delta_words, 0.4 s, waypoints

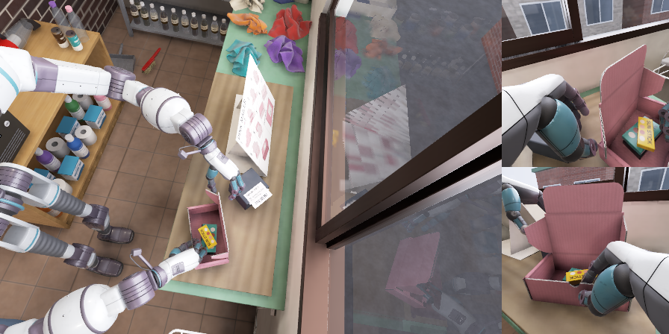R -102 1070 197, 9 80 59, 98 -18 9, 0, tips 23 52 150, 30 69 153, 6 70 153. L 3 983 371, -1 91 -43, -94 13 31, 49, tips 21 -23 153, 30 -92 154, 6 -94 155. Base. Camera 1949, 10 90 43, 99 -11 0

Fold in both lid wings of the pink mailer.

R down 10 tipleft 1t501517494i500488495m500494498 L left 6 near 5 tipnear 1 ccw 6 close 10t500495500i500504500m500504499 B500500500
